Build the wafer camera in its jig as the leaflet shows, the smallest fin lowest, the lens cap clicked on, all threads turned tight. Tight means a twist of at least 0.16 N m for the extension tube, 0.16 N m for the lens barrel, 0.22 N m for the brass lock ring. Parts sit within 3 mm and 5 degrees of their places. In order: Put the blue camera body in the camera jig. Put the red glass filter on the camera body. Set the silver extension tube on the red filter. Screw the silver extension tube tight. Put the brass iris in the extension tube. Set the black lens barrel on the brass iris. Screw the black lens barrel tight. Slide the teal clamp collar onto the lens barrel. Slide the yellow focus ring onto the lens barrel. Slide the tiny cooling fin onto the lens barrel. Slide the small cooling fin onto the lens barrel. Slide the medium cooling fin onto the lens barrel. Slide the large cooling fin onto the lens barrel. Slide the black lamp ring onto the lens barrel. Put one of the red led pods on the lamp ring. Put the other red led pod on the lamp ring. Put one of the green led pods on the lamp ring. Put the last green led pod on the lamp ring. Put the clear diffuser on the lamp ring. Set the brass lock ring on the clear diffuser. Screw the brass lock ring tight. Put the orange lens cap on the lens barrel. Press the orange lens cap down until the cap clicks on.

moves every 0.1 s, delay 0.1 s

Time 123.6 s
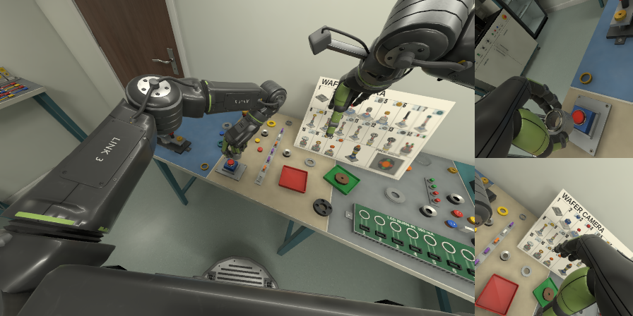C551 R557562333500600500543500590096t515488623i521606624m504606625r487607622l472604602e612528273 L495609346500600500586500551033t515477624i524430625m505429625r490457556l478458551e458547318 E506550

L495511499500457500500e494509501
L495511499501458500500e487510503
L496509499500465500500e485510502
L496506499500474500500
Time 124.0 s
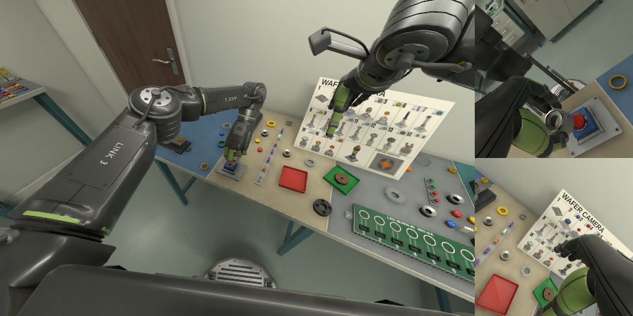C551 R557563333500600500543500590096t515488623i521606624m504606625r487607622l472604602e612528273 L494615346499600500531500595033t515477624i524430625m505429625r490457556l478458551e453553319 E506550

L498502499500486500500
hold
hold
hold
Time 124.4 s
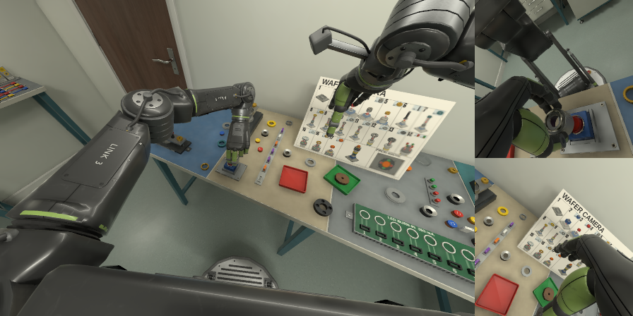C551 R558562333500600500543500590096t515488623i521606624m504606625r487607622l472604602e613528273 L494616346499600500514501599033t515477624i524430625m505429625r490457556l478458551e451553320 E506550

L494502501501500502500
L490505503501500505500
L491506502501500506500
L496506499501500505500
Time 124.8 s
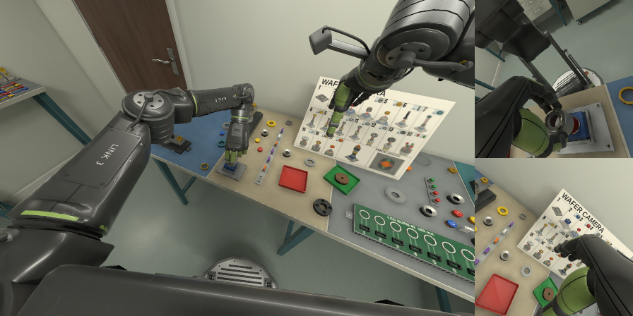C551 R557562333500600500543500590096t515488623i521606624m504606625r487607622l472604602e612528273 L491618347496600500514500599033t515477624i524430625m505429625r490457556l478458551e451554320 E506550

L498505498
R499499499 L498503499
L497502499500500499500
L496501499500500498500
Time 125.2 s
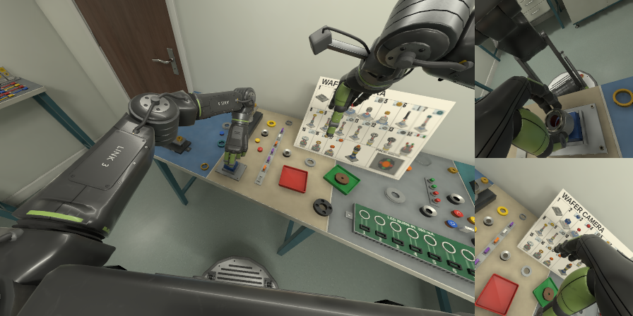C551 R557562333500600500543500590096t515488623i521606624m504606625r487607622l472604602e612528273 L490620347491600501514500599033t515477624i524430625m505429625r490457556l478458551e453555319 E506550

L496500499500500495500
L496500499499500493500t503483497
L497500499499500494500
hold
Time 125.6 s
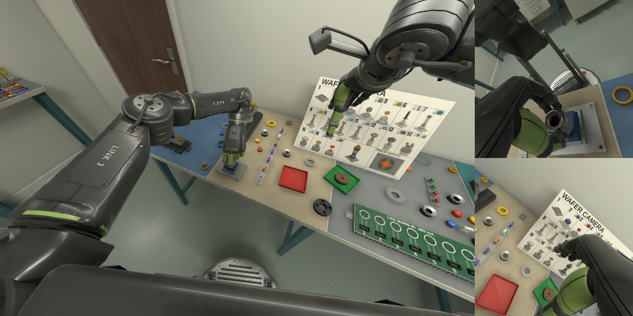C551 R557562333500600500543500590096t515488623i521606624m504606625r487607622l472604602e612528273 L490621347499600500514500599033t515478624i524431625m505429625r490457556l478458551e448556320 E506550

hold
L499500499
L498501499
hold
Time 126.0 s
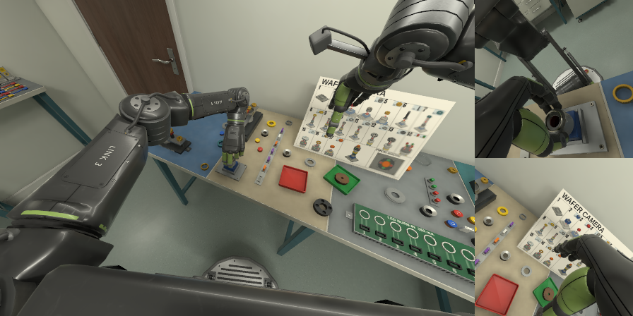C551 R557562333500600500543500590096t515488623i521606624m504606625r487607622l472604602e612528273 L490621348500600500514500599033t515478625i524431625m505429625r490457556l478458551e448556320 E506550

hold
L498500499t503479494i498510497m501509497
L498499499500502500500i498511497
L498499500500516500500m500510497
L498499500500531500500
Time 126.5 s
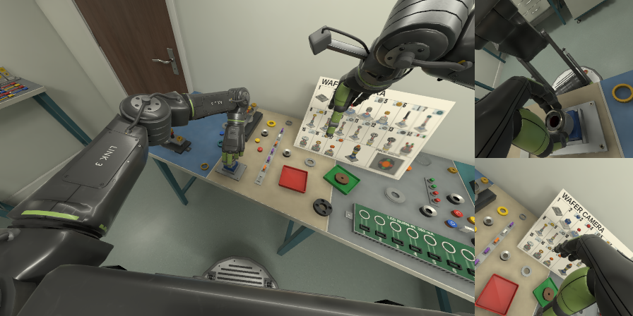C551 R557562333500600500543500590096t515488623i521606624m504606625r487607622l472604602e612528273 L490621348500600500523500597032t516477624i524431625m506429625r490457556l478458551e450556320 E506550

L498500499501543500500t502479494
L498500499501551500500t501479494
L498500499500554500500t500481495i499510498m501508497
L498500500500554501500t500479494i499511497m501509497
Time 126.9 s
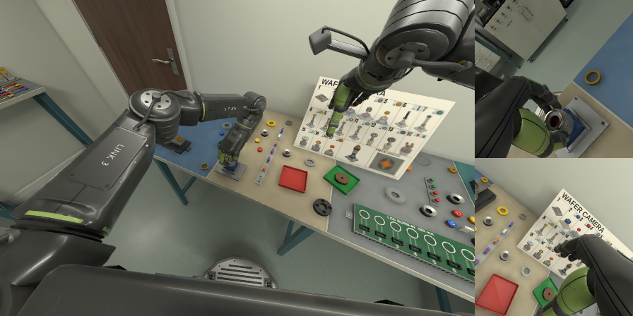C551 R557562333500600500543500590096t515488623i521606624m504606625r487607622l472604602e612528274 L489621348500600501582499558032t517478624i524431625m505430625r490457556l478458551e454551319 E506550

L498499500500554500500e496478499
L498499499500554500500t501478494
L498500499500553500500i498509498
L499500499500553500500
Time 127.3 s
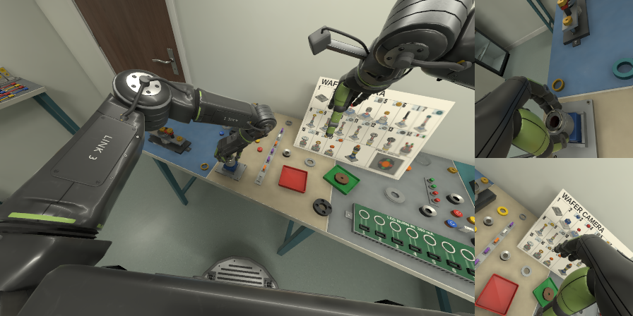C551 R557562333500600500543500590096t515488623i521606624m504606625r487607622l472604602e612528274 L489621348501600501600500490032t516478624i524432625m506430625r490457556l478458551e452544319 E506550

L498500499499554501500e473488499
L498500499499554500500e460501500
L498499499500553500500e455506499
L498500499501553499500
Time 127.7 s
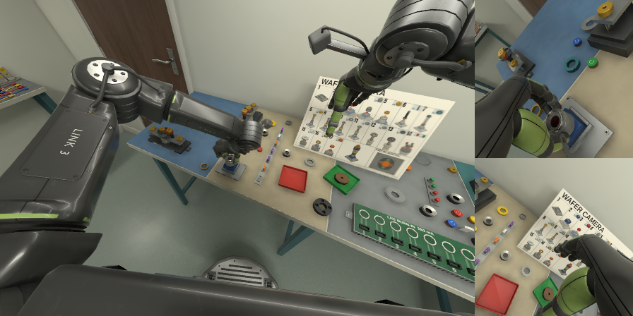C551 R557562333500600500543500590096t515488623i521606624m504606625r487607622l472604602e612528274 L490621348500600500553500415033t517478624i524431625m506430625r490457556l478458551e434540319 E506550

L498500499500553499500
L498500499500553500500
L498500499500554500500
L498500499500552499500e467492486
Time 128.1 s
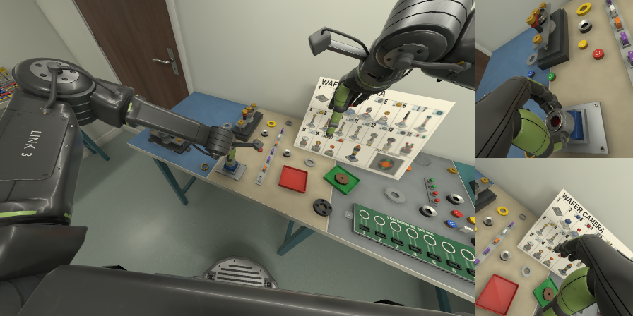C551 R558563333500600500543500590096t515488623i521606624m504606625r487607622l472604602e613528274 L490621348499600500476500403032t517477624i524430625m506430625r490457556l478458551e416538314 E506550

L498500499500545499500t498479494i499511497
L498500498499537499500
L498500498499533499500
L498499500500522499500
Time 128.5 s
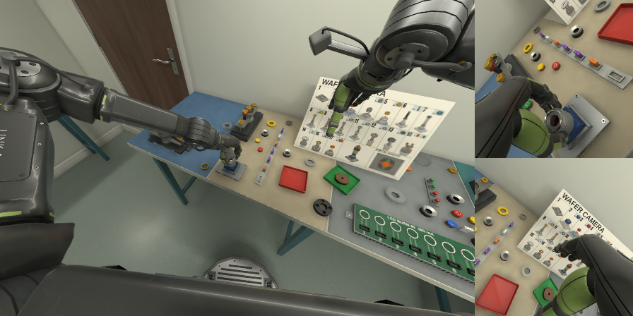C551 R558563333500600500543500590096t515488623i521606624m504606625r487607622l472604602e613528273 L490621347500600500429499430032t516476624i524430625m506428625r490457556l478458551e411533311 E506550

L498499501
L498499501499501500500
hold
hold
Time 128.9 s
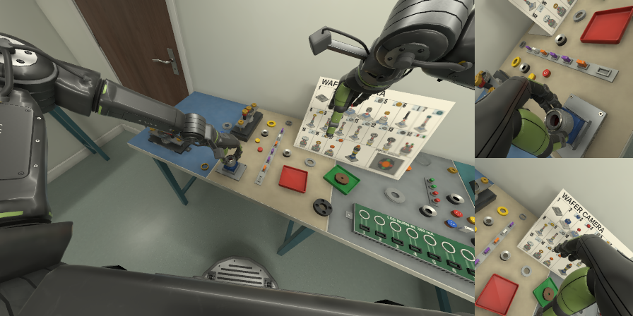C551 R558562333500600500543500590096t515488623i521606624m504606625r487607622l472604602e613528273 L490621348500600500419500441032t515476624i524430625m506428625r490457556l478458551e414528310 E506550

Lt500483496i498511498
L498498501t500492499i499505499m500505499e498503500
Lt500501500i500499500m500499500
L499499500500497500500t500502500i500497500m500497500
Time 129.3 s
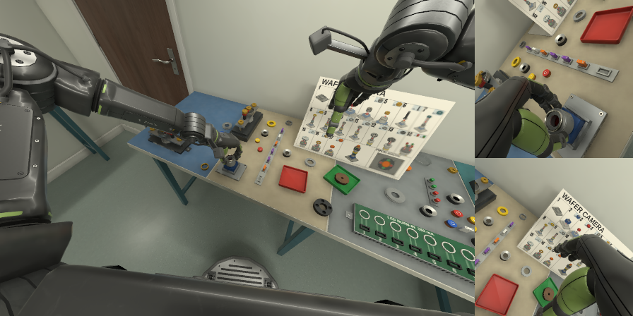C551 R558562333500600500543500590096t515488623i521606624m504606625r487607622l472604602e613528273 L490621348500600500419500441034t516478624i524429625m506428625r490457556l478458551e413529310 E506550

L499500499499485500500t500504500i500496500m500495500e488522502
L499500500499473500500t500508500i500492500m500492500r500501502l500501501
L499499501500462500500i499492500m500493500r500502506l501502505
L500498501501453500500i499495500m500497500r500501504l500501504
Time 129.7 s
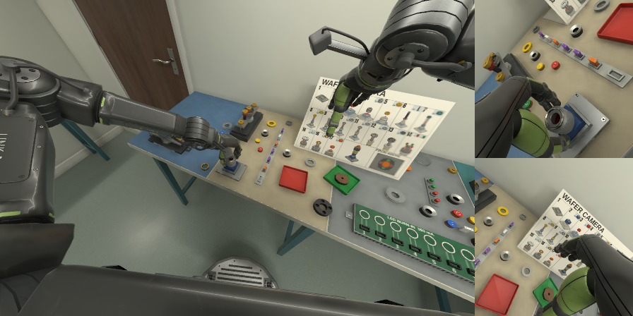C551 R558562333500600500543500590096t515488623i521606624m504606625r487607622l472604602e613528273 L490622348500600499445499417049t516485624i524421625m507420625r490458558l478460552e410538311 E506550

L501498500501448500500i499499500r501503504l500501503
L501498500501446500500i500501500m500501500r500502504l500500502
L501499500500446501500t499500500
L500500499499446501500r500500502l501500502
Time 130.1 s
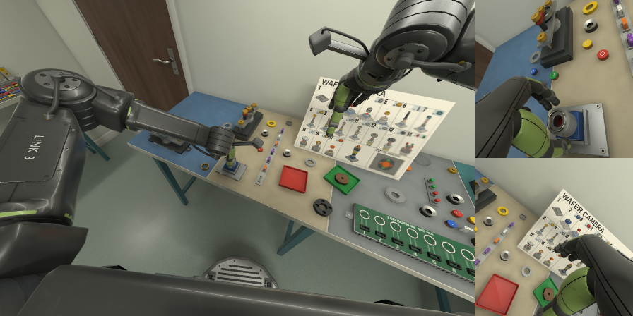C551 R558563333500600500543500590096t515488623i521606624m504606625r487607622l472604602e613528274 L490621348501600500510500401052t516486624i524420625m507420625r490461563l478460556e419542316 E506550

L499500499500446501500r500500502e549505509
L499499499500446501500l500500502
L500498499500446501500r500499501l500500502
L499500498499446500500r500499501
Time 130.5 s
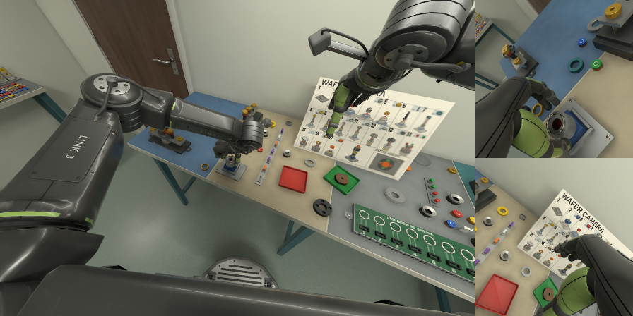C551 R558563333500600500543500590096t515488623i521606624m504606625r487607622l472604602e612528274 L490621348500600501579500439051t515486624i524420625m507420625r490461565l478460558e438546320 E506550

L499500498500446500500e532510500
L498499499500446500500e528502498
L499498499500446500500
L499499499500447500500e518508498
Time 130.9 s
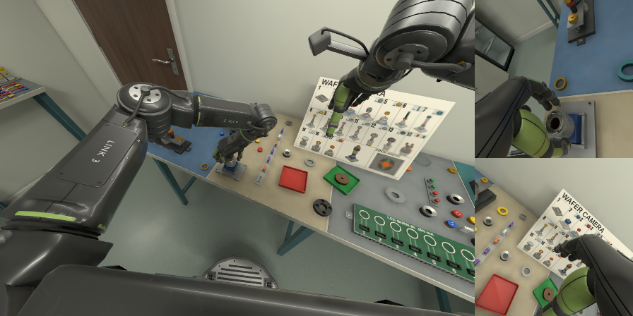C551 R557562333500600500543500590096t515488623i521606624m504606625r487607622l472604602e612527273 L489621348500600501599500516051t515486624i524420625m507420625r490460566l478460559e450549320 E506550

L499499499500446500500l501501500
L499499500501446500500
L498501498500447500500
L498499499500447500500
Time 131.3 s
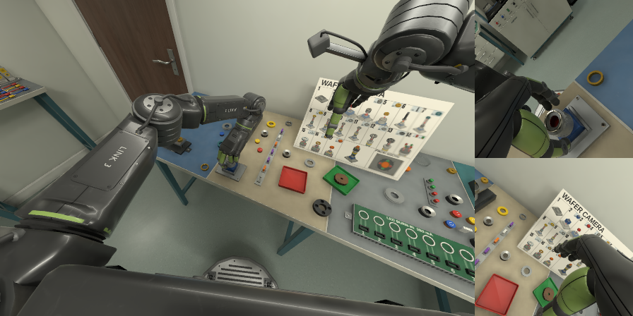C551 R557563333500600500543500590096t515488623i521606624m504606625r487607622l472604602e612528273 L490622348499600500556500583051t515486624i524420625m507420625r490460566l479461559e454555319 E506550

L498498499500460500500
L498498499500482500500
hold
L500499498
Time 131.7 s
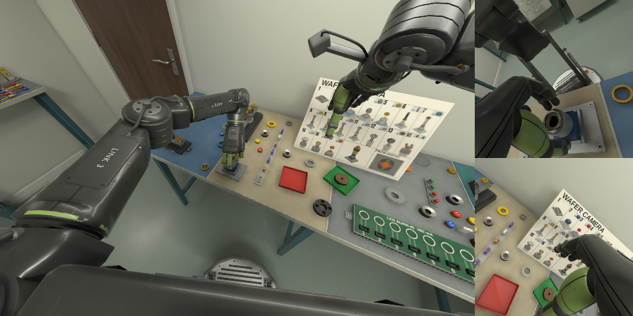C551 R558563333500600500543500590096t515488623i521606624m504606625r487607622l472604602e613528273 L490622348499600500513501599051t515486624i524420625m507420625r490460566l479461559e449558320 E506550

hold
L499499499t500499500i500501500m500501500
Lt500495500i500505500m500505500
L498500499
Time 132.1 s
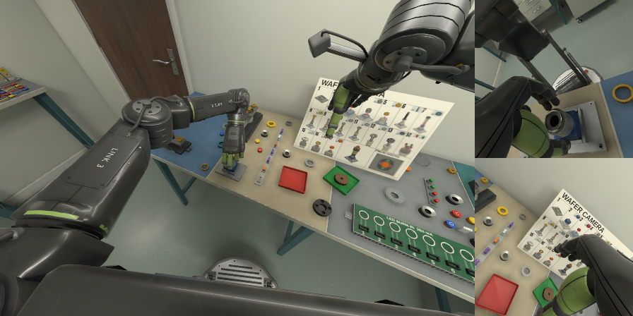C551 R558563333500600500543500590096t515488623i521606624m504606625r487607622l472604602e613528273 L490622348499600500514500599050t515486624i524421625m507420625r490460566l479461559e448558320 E506550

Lt500495500i500505500m500505500
Lt500496500i500505500m500505500
Lt500496500i500505500m500505500
Lt500496500i500505500m500501500
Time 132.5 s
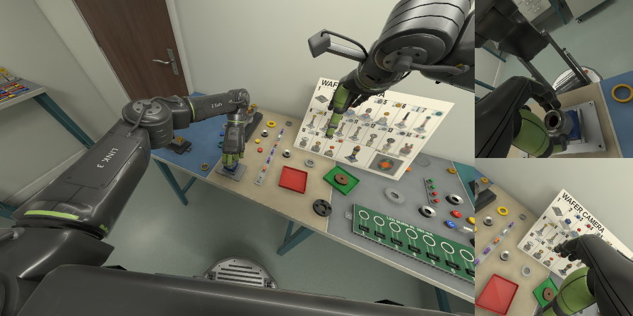C551 R558563333500600500543500590096t515488623i521606624m504606625r487607622l472604602e613528273 L490622348499600500514500599037t515480624i524428625m506427625r490460566l479461559e448558320 E506550

Lt500496500i500505500m500499500
Lt500500499i500501500m500501500
L499499498500509500500t501492499i499504499m500505499r500500499
L499499498500525500500t501485497i499507498m500508498r500500497l500500497
L499499498500539499500l501500497
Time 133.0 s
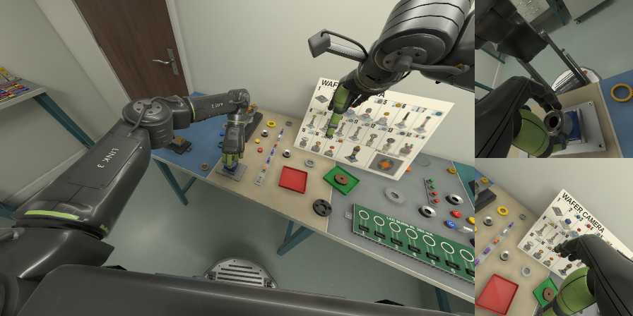C551 R558563333500600500543500590096t515488623i521606624m504606625r487607622l472604602e613528273 L490622348499600500524500597033t515478624i524431625m506428625r490460566l479461559e451558319 E506550

L499499498500548500500t500484496i499508498m500508497r500500497
Re500500500 L498499499500553500500t500483496m499509497r500500497l501499497e510485499
L498499499500555500500t500481495i499509498m499509497
L498499498500554500500t500479494i499510498m500510497r500500497l500500498
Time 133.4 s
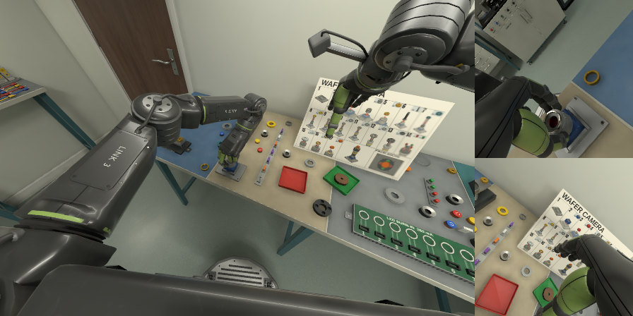C551 R557563333500600500543500590096t515488623i521606624m504606625r487607622l472604602e612528273 L489622348500600500583500556032t516477624i524432625m506429625r490460561l479461555e454552319 E506550

L498499499500554500500t500478494r500500497l500500498
L498500499500554500500l500500498
L497500499500554500500r500499498l500499498
L497500499500554500500
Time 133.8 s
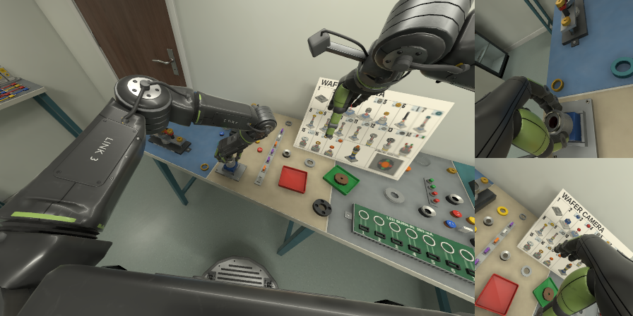C551 R557563333500600500543500590096t515488623i521606624m504606625r487607622l472604602e612528273 L490622348500600501599500489031t516478624i524433625m506430625r490460559l479460553e450546319 E506550

L497500499500554500500e468489498
L497500499500554500500t499478494r499499499l500499499
L497500499500553500500
L497501499500554500500
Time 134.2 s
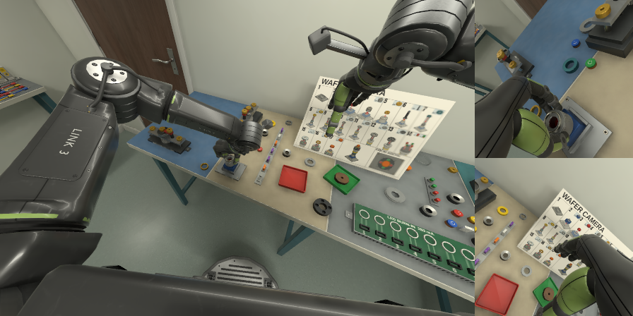C551 R557562333500600500543500590096t515488623i521606624m504606625r487607622l472604602e612527274 L490621348501600500560500420031t517478624i524433625m507430625r490459557l479459552e437538319 E506550

L497501499500554500500t498478494r500499499l500499500
L497501499500554499500
L497501499500554499500
L497501499500549499500
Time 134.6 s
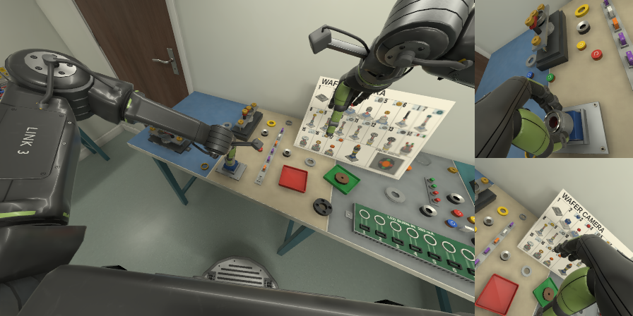C551 R557562333500600500543500590096t515488623i521606624m504606625r487607622l472604602e612527274 L490621348500600500484500401031t516477624i524433625m507429625r490458556l478458551e419535314 E506550

L497501499500541500500
L497502499499536500500e507475495
L498501500499527499500
L497500502500512499500
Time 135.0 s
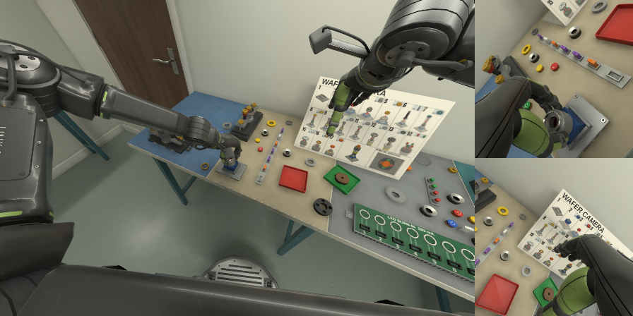C551 R558562333500600500543500590096t515488623i521606624m504606625r487607622l472604602e613527274 L491621348499600499427499432031t516477624i524432625m507429625r490458556l478458551e414529311 E506550

hold
hold
L498500500t499484496i499507498m500508498r500499499
L498499499t499495499i500502499m500503499r500499500e496504500
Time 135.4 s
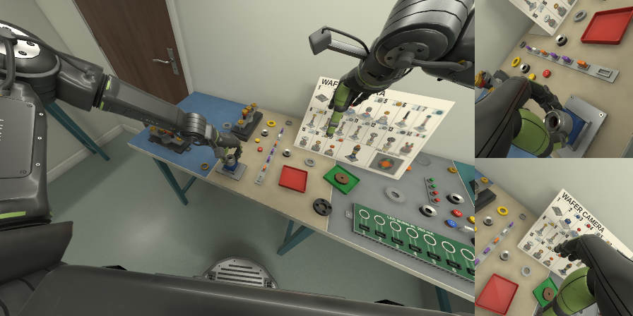C551 R558562333500600500543500590096t515488623i521606624m504606625r487607622l472604602e612527274 L490621348500600500419500441031t516477624i524432625m507429625r490458556l478458551e417525310 E506550

Lt500501500i500499500m500499500r500501500
L499500498500497500500t500503500i500497500m500497500r500501500
L499500497499485500500t500505500i500495500m500495500e483526502
L499500499499471500500t499509500i499488500m500491500r500501504l501502502
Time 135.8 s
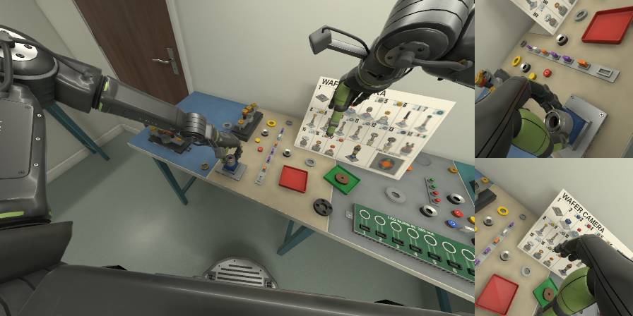C551 R558562333500600500543500590096t515488623i521606624m504606625r487607622l472604602e613527273 L490621347500600500422500438037t516479624i525429625m507426625r490458556l478458551e412531310 E506550

L499499501500458500500t499507500i499488500m500493500l500501503
L500498501501450500500t499504500i499492500m500498500r500501507l501502505
L501498501501446500500i500499500l500501503
L501499500501445501500i500502500r500500504
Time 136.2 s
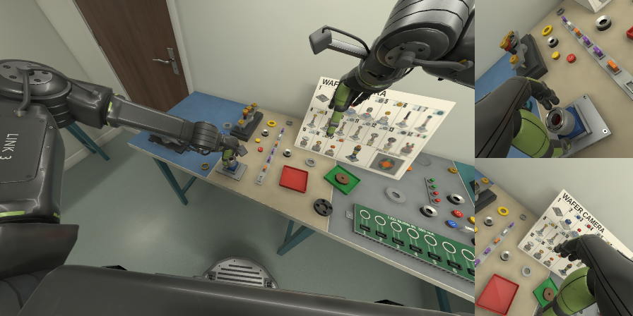C551 R558562333500600500543500590096t515488623i521606624m504606625r487607622l472604602e613527273 L490621348501600499466499406053t515487624i524418625m507419625r490460561l478460554e414538313 E506550

L501499499500445501500t500499500i500503500r500500502l500500502
L500499499500446501500r500500502
L499500499500446501500e545510508
L499500499499446501500l500500502e544509505
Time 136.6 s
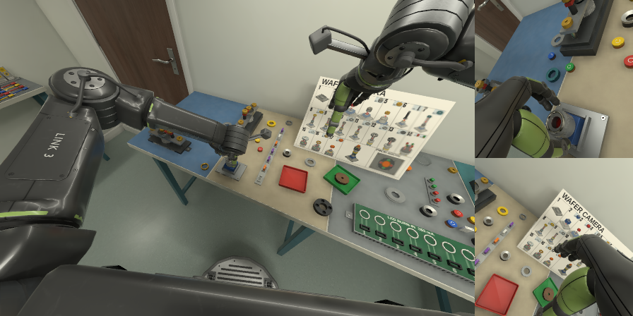C551 R558562333500600500543500590096t515488623i521606624m504606625r487607622l472604602e612527273 L490621348501600501554500416051t515486624i524420625m507420625r490460565l478460558e435544319 E506550

L499499499499446500500
L499499499500446500500
L498500499500446501500e528512499
L498500499500446501500e527508498
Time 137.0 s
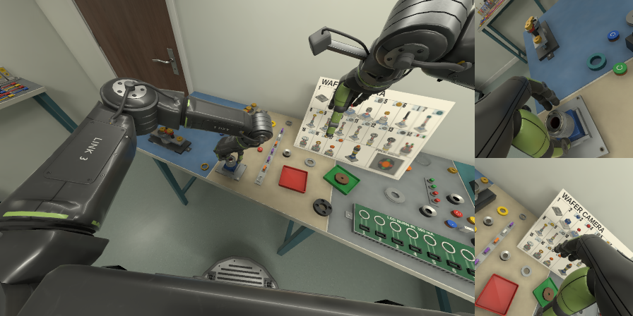C551 R558563333500600500543500590096t515488623i521606624m504606625r487607622l472604602e612528273 L490621348500600500598500482051t515486624i524420625m507420625r490460566l478460559e449550320 E506550

L498498499500447500500e522508499
L498499499500447500500
L498499499501446500500
L498500499501446500500
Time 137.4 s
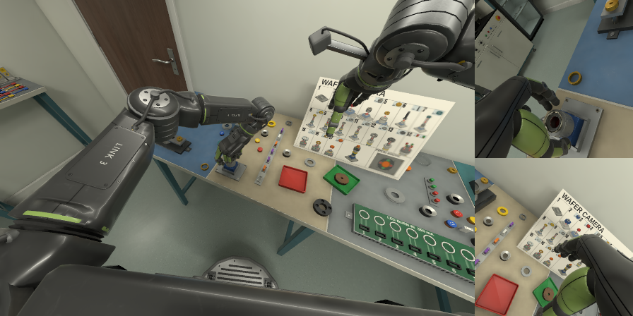C551 R557563333500600500543500590096t515488623i521606624m504606625r487607622l472604602e612528273 L490622348499600500581500559051t515486624i524420625m507420625r490460566l478460559e454555319 E506550

L498499499500447500500
L498499498500449500500
L498499498500467500500
L498498499500487500500
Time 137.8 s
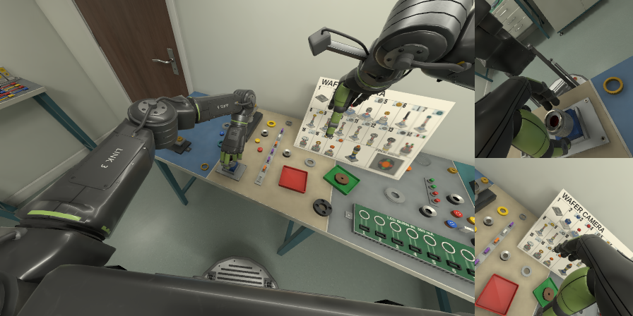C551 R557563333500600500543500590096t515488623i521606624m504606625r487607622l472604602e612528273 L490622348499600500518501598051t515486624i524420625m507420625r490460566l478460559e448559320 E506550

hold
hold
hold
hold
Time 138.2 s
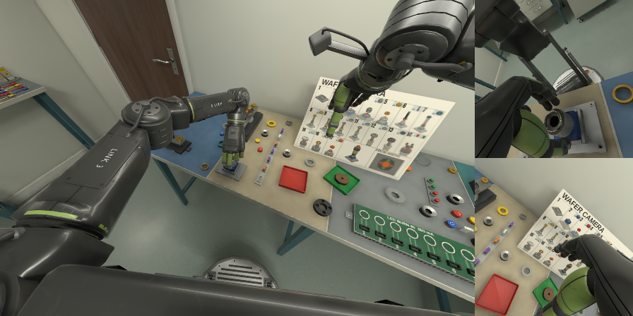C551 R558563333500600500543500590096t515488623i521606624m504606625r487607622l472604602e613528273 L490621348499600499513501599051t515486624i524420625m507420625r490460566l478460559e448559320 E506550

L498500499t500495500i500505500m500505500
hold
L499500499i500505500m500505500
Lt500496500i500505500m500505500
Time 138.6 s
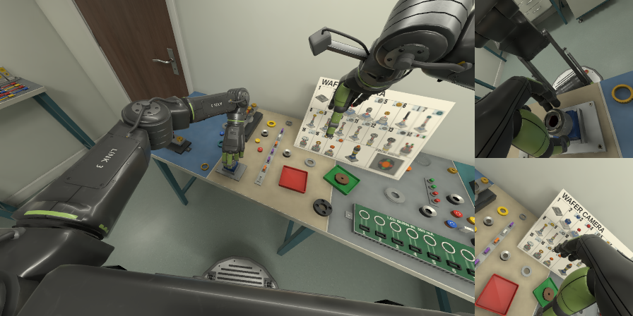C551 R558563333500600500543500590096t515488623i521606624m504606625r487607622l472604602e613528273 L490622348499600500513501599043t515482624i524425625m507425625r490460566l478460559e448559320 E506550

Lt500496500i500505500m500505500
Lt500496500i500505500m500501500
Lt500496500i500505500
L499499499501503500500t500501500i500501500m500501500
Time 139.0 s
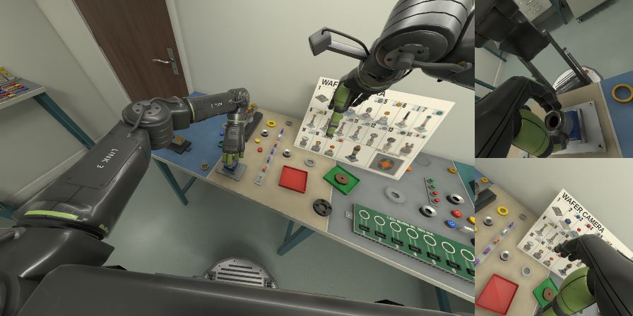C551 R558563333500600500543500590096t515488623i521606624m504606625r487607622l472604602e613528273 L490622348499600500514501599036t515479624i524430626m507427626r490460566l478460559e448559320 E506550

L499499499501516500500t500493498i499504499m499506498r500500499l501500499
L498499498500531500500t501485496i499507498m499510497r500500497l501500498
L499499499500543500500t501482496i499509498m499510497l501500497
L499499499500550500500t501482496r500500497e515487499
